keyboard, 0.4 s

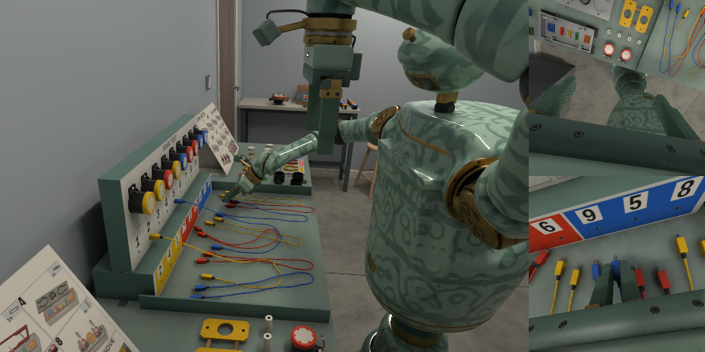R -117 565 1162, -70 71 6, 8 0 100, 12. L 83 129 491, 0 100 0, 0 0 100, 110. Base. Camera 620, 1 38 93, 100 -4 0

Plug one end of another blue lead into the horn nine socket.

R> a11 r54 w51 x12
